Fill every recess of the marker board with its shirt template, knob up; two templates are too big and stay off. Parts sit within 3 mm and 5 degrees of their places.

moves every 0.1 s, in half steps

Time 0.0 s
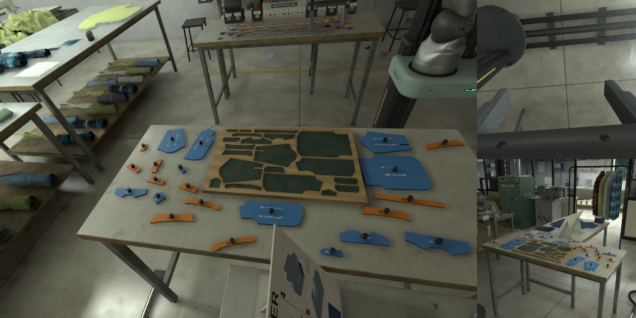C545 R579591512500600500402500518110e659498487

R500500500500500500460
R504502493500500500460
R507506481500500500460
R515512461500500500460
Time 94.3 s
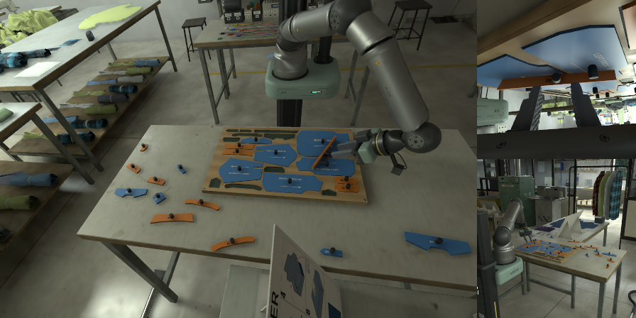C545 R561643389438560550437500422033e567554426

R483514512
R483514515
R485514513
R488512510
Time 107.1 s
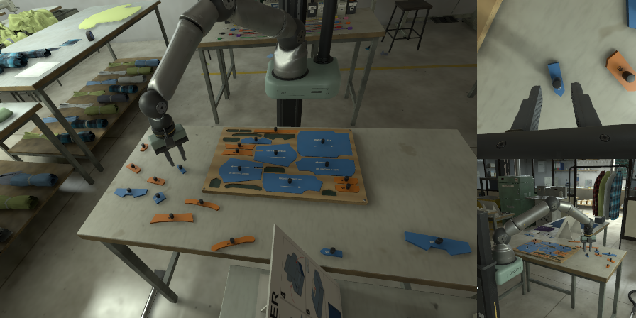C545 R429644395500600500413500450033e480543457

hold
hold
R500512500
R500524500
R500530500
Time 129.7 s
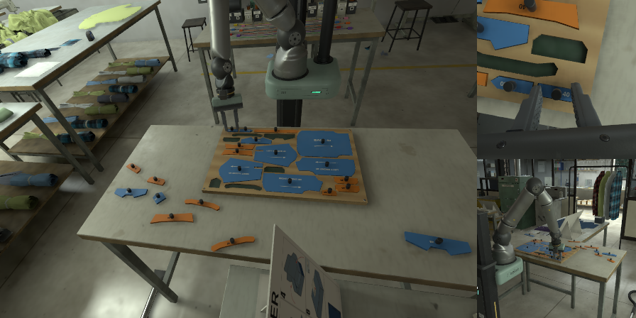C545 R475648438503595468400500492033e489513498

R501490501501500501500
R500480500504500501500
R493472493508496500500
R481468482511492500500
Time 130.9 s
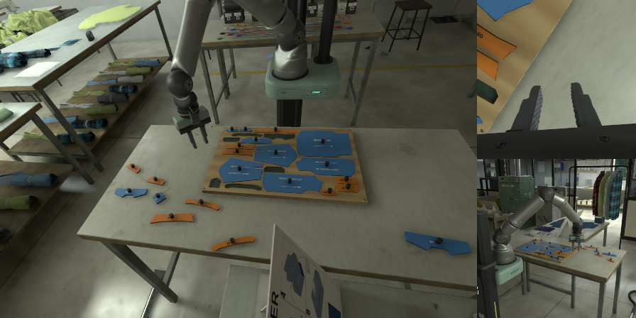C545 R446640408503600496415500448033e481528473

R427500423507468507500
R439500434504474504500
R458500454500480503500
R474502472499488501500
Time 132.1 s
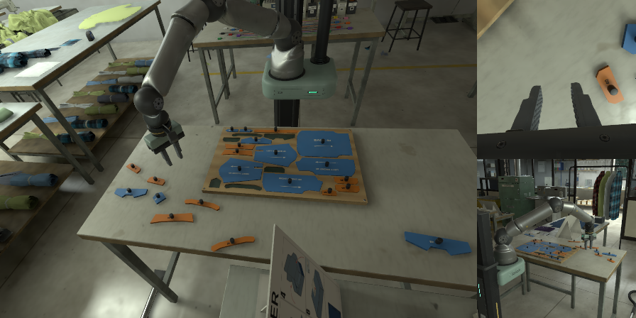C545 R428640392500600500428500430033e471544463

B500454501
B500445501
B500441501
B500441501
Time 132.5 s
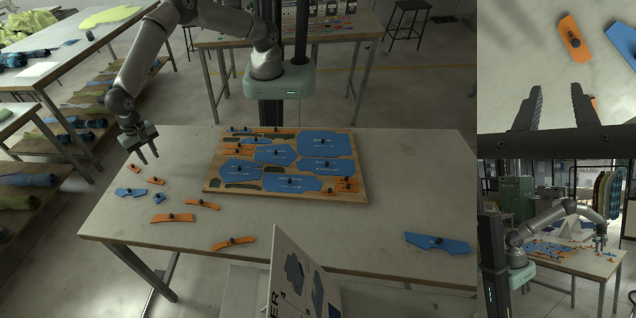C545 R406640396500600500429500430033e449544467

B500445501
B500453500
B500463500
B500476500
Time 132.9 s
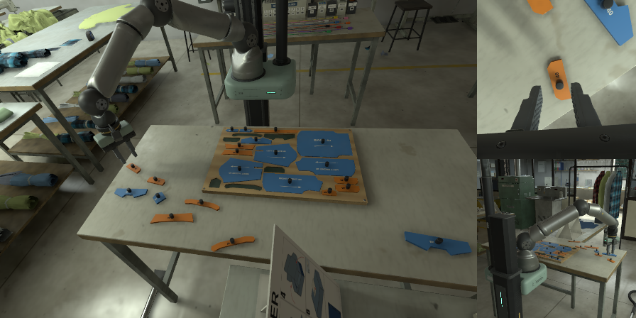C545 R383640400500600500429500430033e428544470

B500490500
hold
hold
hold
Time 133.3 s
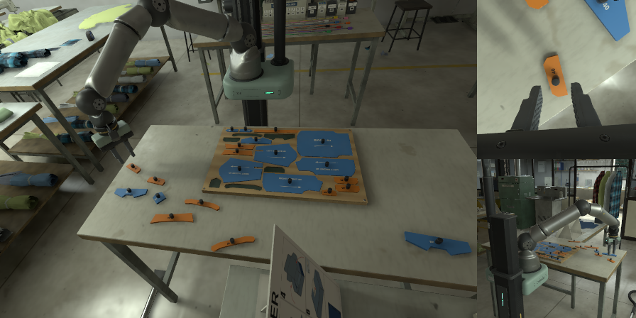C545 R383640400500600500429500430033e426544471

R499500501
hold
hold
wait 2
R500512503
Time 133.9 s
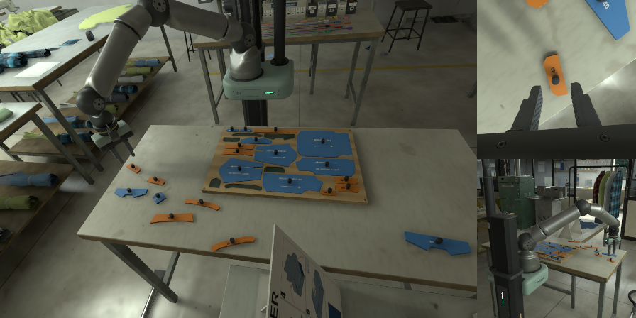C545 R382640401500600500429500430033e426544471

R500526506
R499534504
R500536500
R501536499
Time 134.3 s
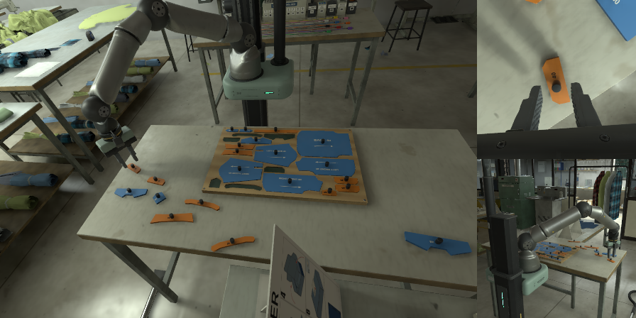C545 R382648401500600500429500430033e424547470

R500530500
R499520501
R500510500
R500504500
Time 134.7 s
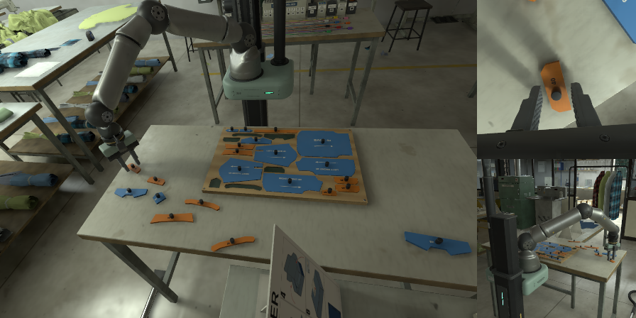C545 R382652401500600500429500430033e424550469

hold
R500500500500500500467
hold
hold
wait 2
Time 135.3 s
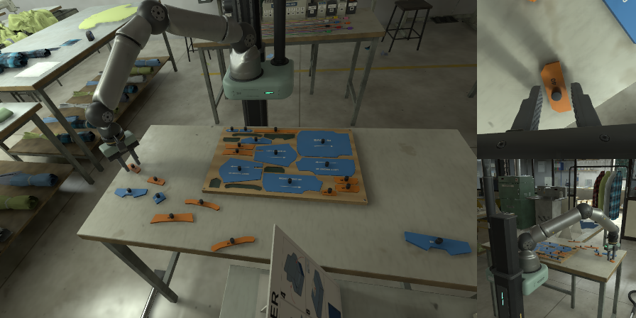C545 R382652401500600500429500430025e424550469

hold
hold
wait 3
R501486501500502500500
R509472503500506500500
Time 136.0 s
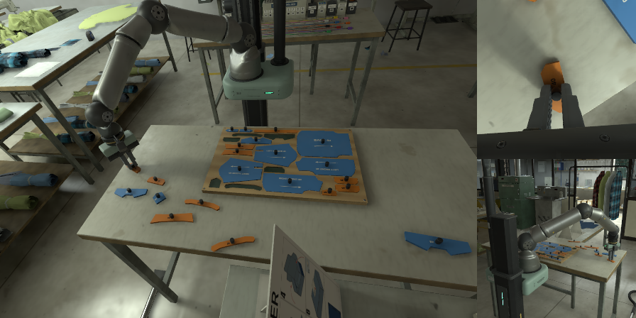C545 R382652401500600500429500430011e424549469

R524456507500520500500
R541450509500534500500
R563456516500552500500
R582468521501568499500
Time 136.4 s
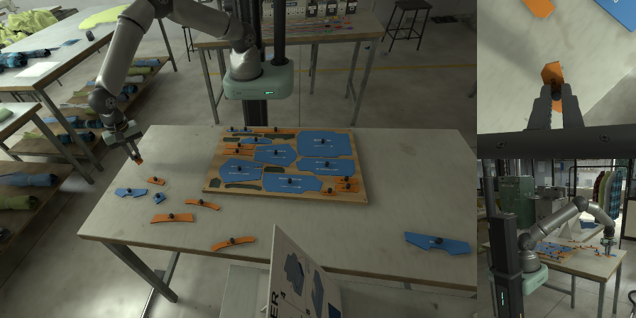C545 R391641404500600499413499451011e431537472

R592484522501576499500
R595494525501580499500
R595500525501582499500
R597500523500582500500
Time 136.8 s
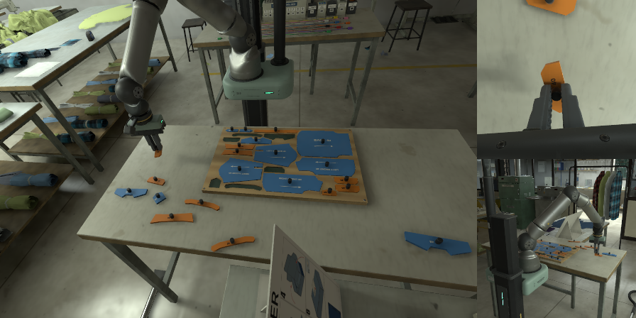C545 R412639409500600500400500509011e446524471

R598500525500582500500
R597498526501580499500
R595500525501580499500
R597500523500582500500
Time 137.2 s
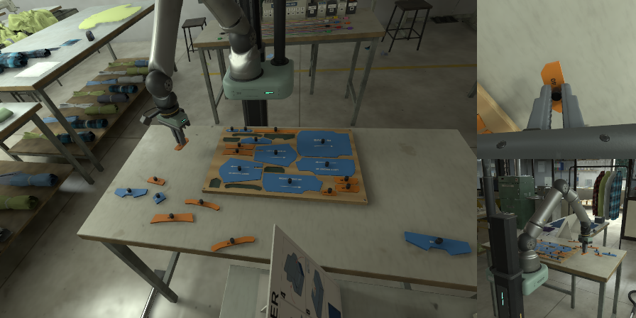C545 R433639415500600500424500565011e461515471

R597500523500582500500
R597500523500582500500
R597500523501582499500
R597500523501580499500
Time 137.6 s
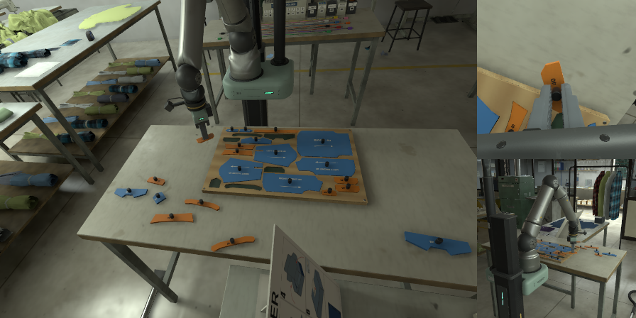C545 R452639419499600500469500595011e477510472

R590504522500574500500
R580510521500568500500e544492506
R561520517500552500500
R540528510500534500500
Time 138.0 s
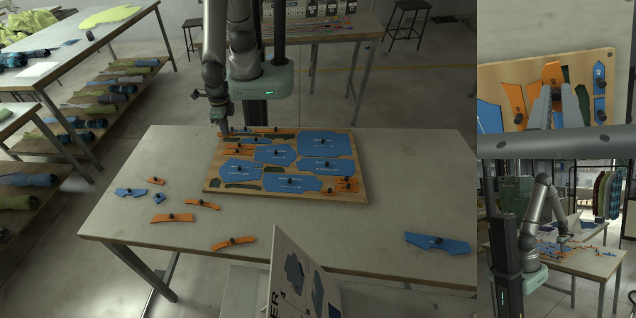C545 R472641424499600500526500597011e488508473

R520528505501518499500
R507520501
R501510499499502499500
R500504500
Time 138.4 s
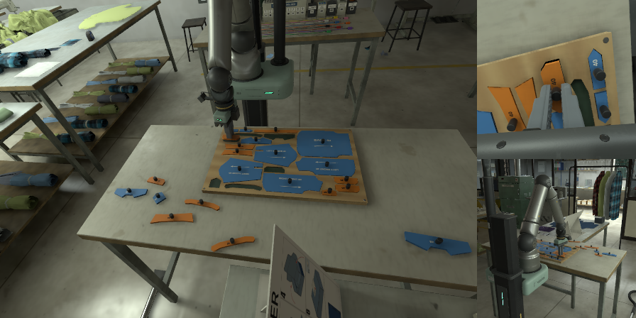C545 R475646425500600500534500594011e489510469

hold
hold
R500504500
R500510500
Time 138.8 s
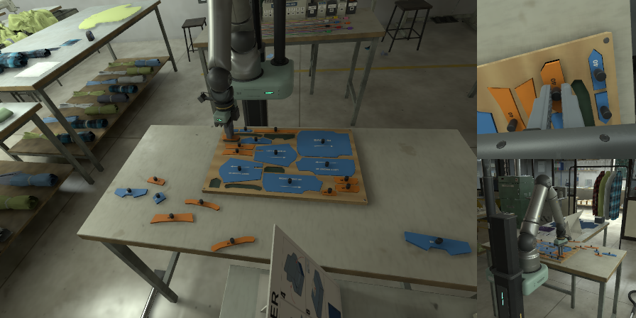C545 R474646425500600500534500594011e489510469

R501512499500498500500
R500510500
R500506500
R500504500
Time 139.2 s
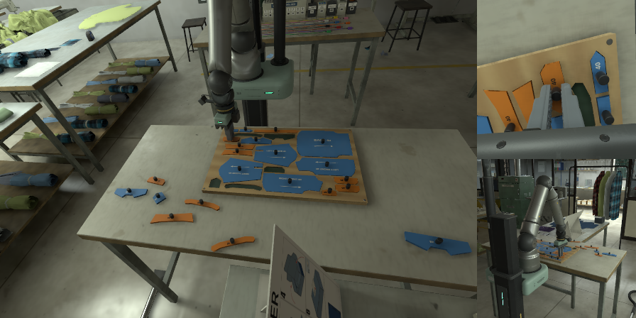C545 R475649425500600500533500594011e488511467

hold
R500502500
hold
hold
R500502500500500500522
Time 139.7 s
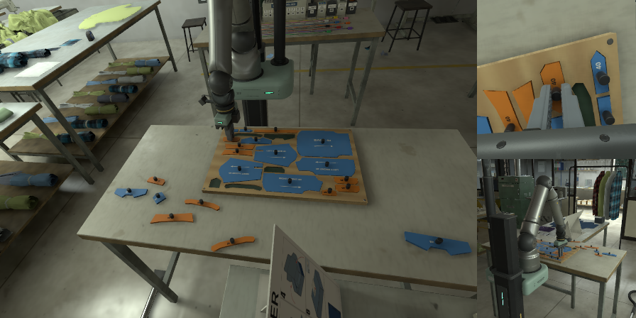C545 R475649425500600500534500594011e488511467

hold
hold
hold
R500494500
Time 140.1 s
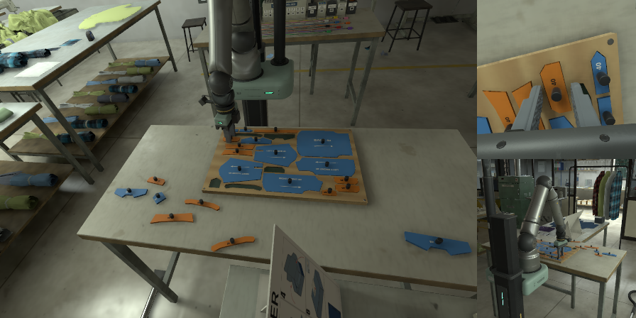C545 R475649425500600500534500594033e488511467

R500484500
R494474497500496500500
R484464490500488500500
R466466478500474500500
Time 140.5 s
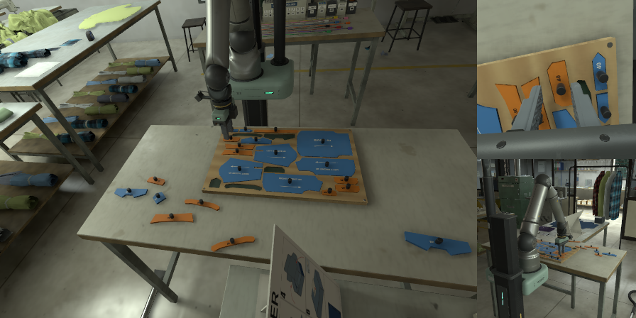C545 R473644424500600500530500595033e488509471

R441476463500456500500
R421488449500440500500
R405496440500428500500
R397500434500422500500
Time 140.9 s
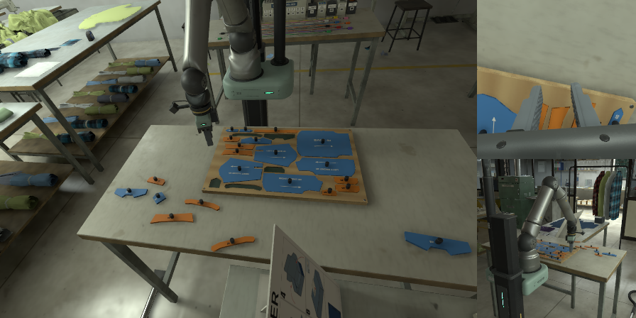C545 R454640412500600500479500598033e478512468

R393502433500420500500
R393500433500420500500
R394500431499420501500
R395502433499420501500
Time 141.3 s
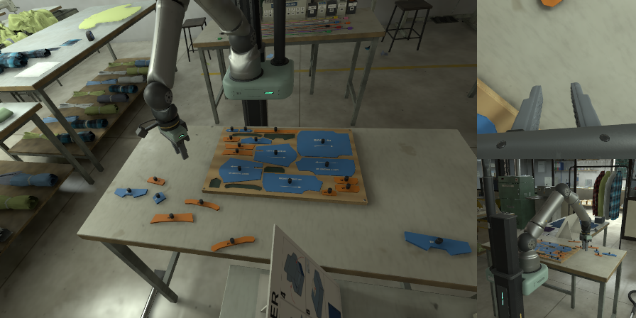C545 R431640397500600500427500568033e461523462

R397504434499420501500
R407510441500428500500
R424516452500440500500
R446516464499458501500
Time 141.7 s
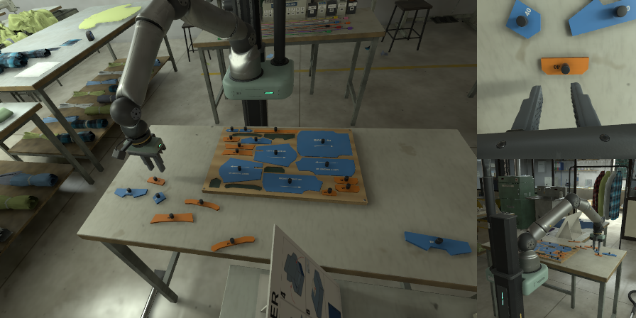C545 R412643385500600500403500525033e446538456

R468514481499476501500
R487508490499488501500
hold
hold
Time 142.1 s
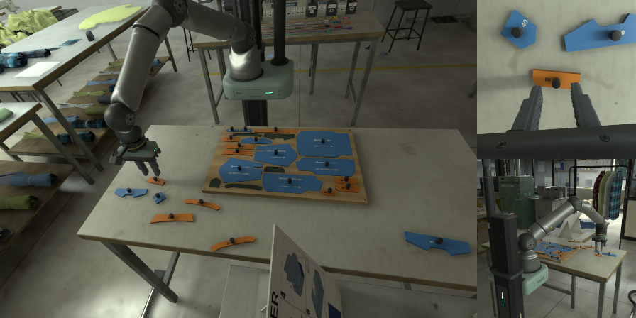C545 R409644383500600500401500517033e443542455

R500500500
hold
R500508500
R501518501
R500528500
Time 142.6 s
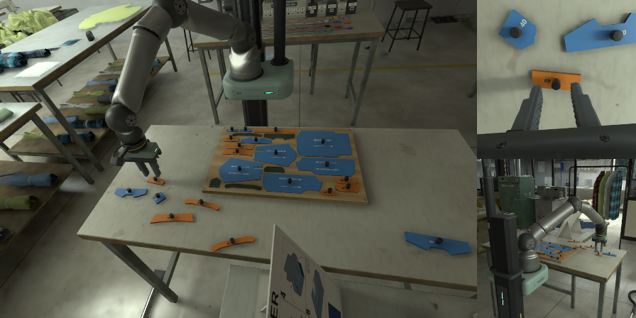C545 R409646383500600500401500517033e443543454

R500530500
R500526500
R500516500
R500508500
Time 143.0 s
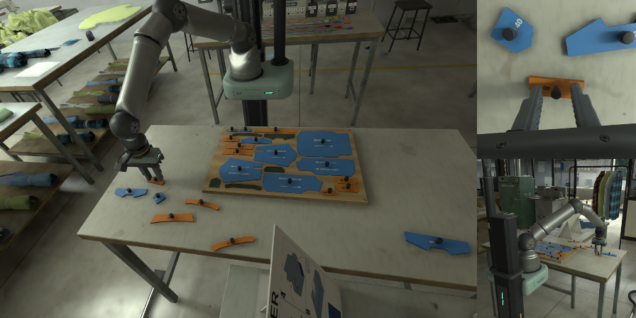C545 R409651383500600500401500517033e442546453

hold
hold
R500500500500500500467
hold
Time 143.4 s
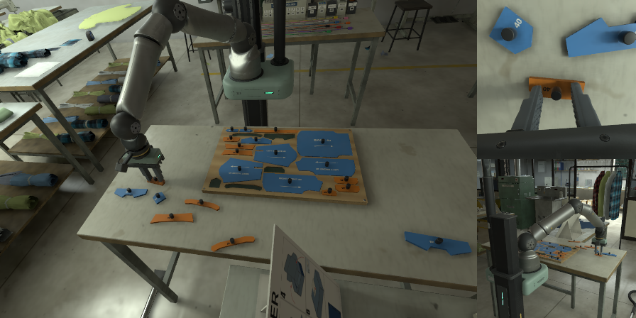C545 R409652383499600500401500517033e442546453

hold
hold
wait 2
R503486500
R510472498
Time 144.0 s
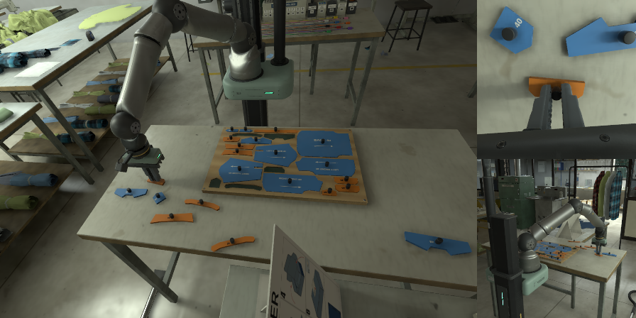C545 R409651383500600500401500517011e442545453

R530456498
R552450500500498500500
R581454500501496499500
R602468498501494499500e541456509
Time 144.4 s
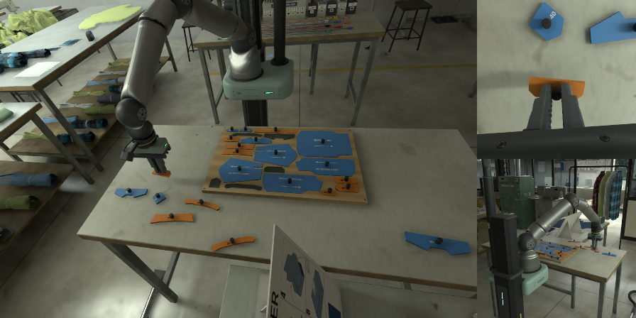C545 R420641383500600500401500515011e449536455

R614486496500494500500
R619496498500494500500
R622500498501494499500
R620500499501494499500
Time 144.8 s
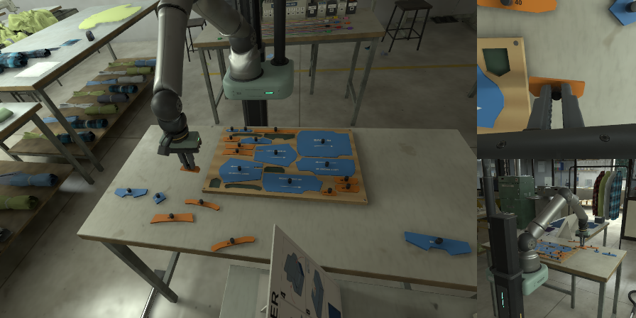C545 R443639382500600500401500511011e460529455

R622500500500494500500
R620498499500494500500
R622500497500494500500
R622500497499494499500
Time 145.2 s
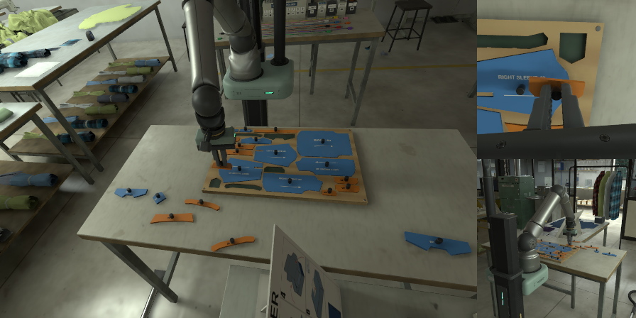C545 R473639382499600500400499506011e473525454

R623500499500494497500
R620500499501494499500
R610506498500494500500
R599512498500494500500
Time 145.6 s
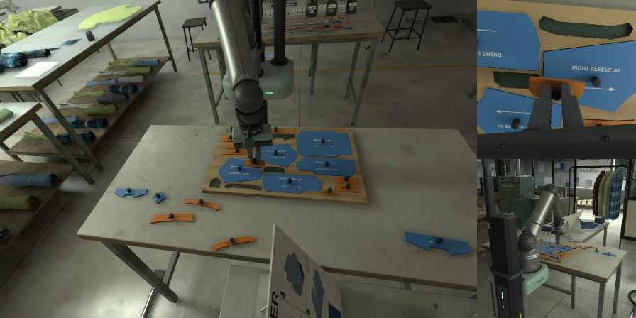C545 R499639382500600500400500501011e485524452

R576520498
R551528499500498500500
R525526499
R508520500
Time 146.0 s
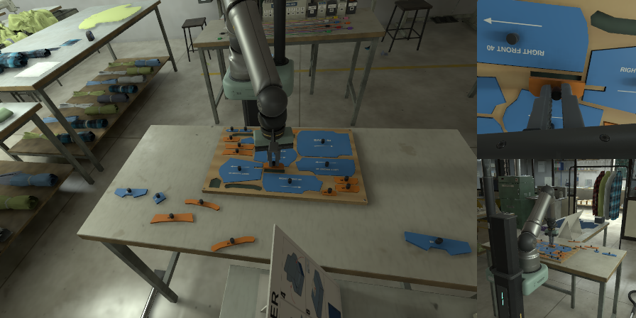C545 R511645382500600500400500499011e491528448

R500510500
hold
R500500500
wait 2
R500506500
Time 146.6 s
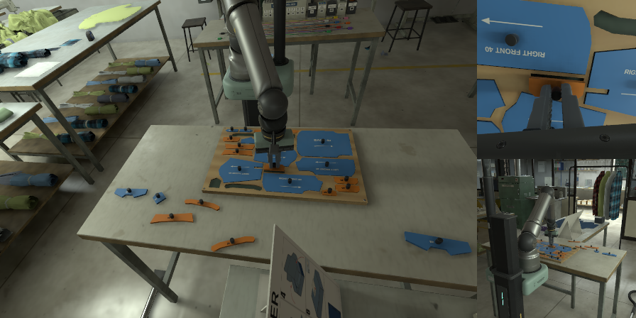C545 R511646382500600500400500499011e491528448

R500510500e491506495
R500510500
R499510499
R500508500
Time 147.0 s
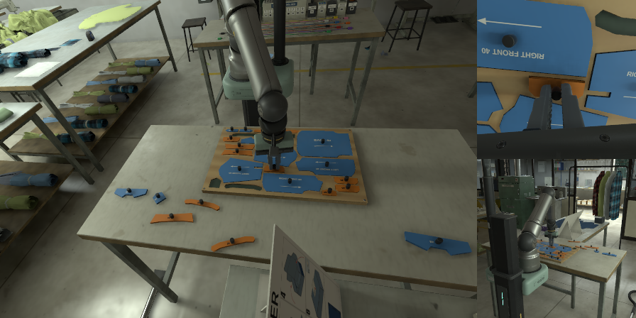C545 R511648382500600500400500500011e490530446

R500506500
hold
hold
R500502500500500500522
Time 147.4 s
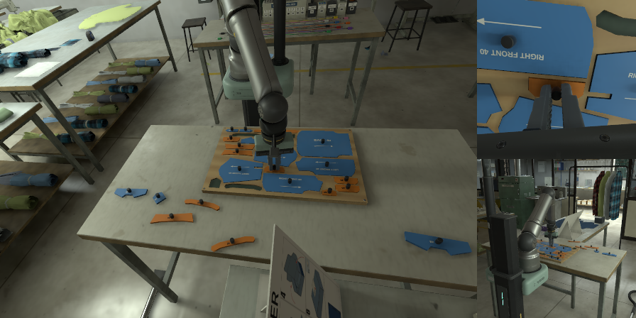C545 R511649382500600500400500499011e491530446

hold
hold
hold
R499494499499500499500
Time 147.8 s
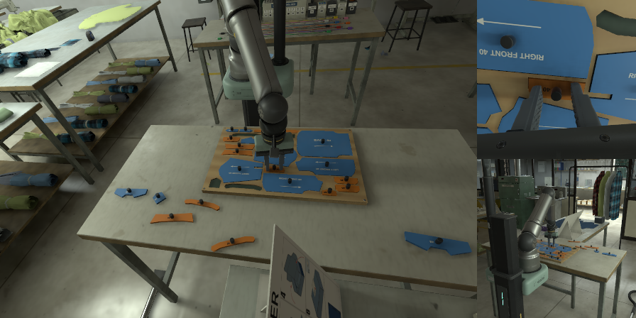C545 R511649382500600500400500499033e491530446

R498484496497500500500
R491472483494500500500
R481466465490500499500
R465468441487500499500
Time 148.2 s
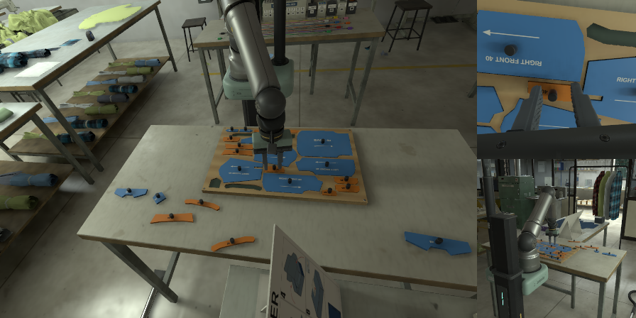C545 R509644378500600495400500499033e489528448

R454476417486500500500
R446486404484500502500
R441496397483500500500
R438498394482500499500
